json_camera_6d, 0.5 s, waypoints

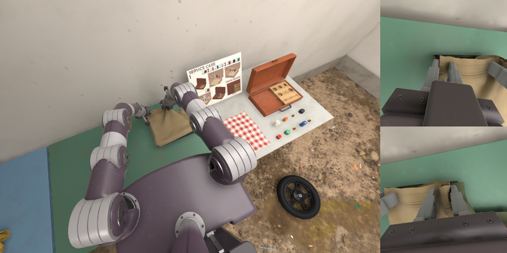R -178 -138 1081, -33 19 93, 85 -37 38, 30. L -301 -83 1053, 3 6 100, 93 -36 -1, 22. Base. Camera 948, 0 -46 -89
{"right": {"position": [-0.178, -0.138, 1.081], "rotation": [-0.414, -0.909, 0.045, 0.850, -0.368, 0.376], "gripper": 0.030}, "left": {"position": [-0.301, -0.083, 1.053], "rotation": [-0.359, -0.931, 0.064, 0.933, -0.360, -0.008], "gripper": 0.022}, "base": [0.000, 0.000, 0.000]}

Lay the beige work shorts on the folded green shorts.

{"right": {"position": [-0.168, -0.148, 1.081], "rotation": [-0.412, -0.910, 0.043, 0.872, -0.380, 0.307], "gripper": 0.057}, "left": {"position": [-0.305, -0.081, 1.049], "rotation": [-0.300, -0.952, 0.061, 0.954, -0.300, 0.019], "gripper": 0.042}, "base": [0.000, 0.000, 0.000]}
